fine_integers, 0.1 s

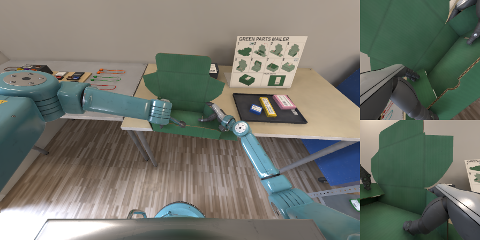R 591 -115 825, 30 74 -60, 91 -3 42, 64, tips 25 11 125, 20 90 125, 4 89 125. L 532 84 872, 15 23 -96, -99 8 -14, 96, tips 16 9 123, 21 -106 124, 4 -109 125. Base. Head 0 52. Camera 156 0 1318, 62 0 -79, 0 -100 0
59102,-11524,82461,-16770,-19730,-12267,6355,2490,1083,12462,1989,8958,12515,388,8918,12545,53234,8392,87192,-19675,20901,926,9600,1649,873,12261,2103,-10635,12394,353,-10864,12479,0,0,0,14,9046

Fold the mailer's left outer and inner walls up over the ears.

58908,-11417,81706,-16749,-20016,-12113,6640,1523,615,12465,2115,8701,12577,390,8912,12549,53360,8738,85936,-19856,23275,404,9600,1710,696,12372,2096,-10655,12424,464,-10634,12598,4,-7,-2,12,9046
